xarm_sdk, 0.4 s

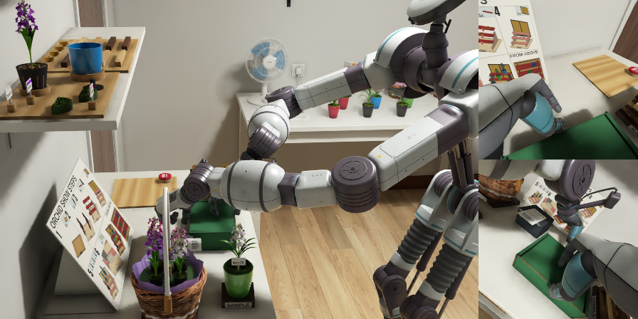R 728 -72 82, 5 0 -100, 100 -2 5, 29, tips 21 24 153, 21 94 154, 9 54 89. L 882 -111 48, -25 -41 -88, -94 31 13, 7, tips 21 -38 154, 24 -75 155, 8 -54 93. Base. Camera 1151 1483 936, -26 -88 -39, -96 28 1
right.set_servo_cartesian([727.6, -72.4, 81.6, 177.4, 0.0, 88.7])
right.set_gripper_position(211)
right.move_thumb(21.2, 24.1, 153.3)
right.move_index(21.4, 94.2, 154.2)
right.move_middle(8.6, 53.8, 89.2)
left.set_servo_cartesian([882.3, -111.1, 47.9, 171.9, -27.9, -104.2])
left.set_gripper_position(47)
left.move_thumb(21.3, -37.7, 153.8)
left.move_index(24.1, -75.4, 155.3)
left.move_middle(8.1, -54.0, 93.0)
base.move(0.0, 0.0, 0.0)

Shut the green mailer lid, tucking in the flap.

right.set_servo_cartesian([728.7, -74.1, 101.2, 177.2, 0.2, 89.7])
right.set_gripper_position(117)
right.move_thumb(21.0, 25.6, 153.5)
right.move_index(21.2, 90.4, 155.1)
right.move_middle(8.6, 53.9, 89.5)
left.set_servo_cartesian([886.3, -107.7, 71.3, 172.4, -27.9, -104.0])
left.set_gripper_position(136)
left.move_thumb(21.4, -29.1, 153.1)
left.move_index(22.0, -86.9, 155.0)
left.move_middle(8.0, -54.1, 93.1)
base.move(0.2, 0.1, 0.0)
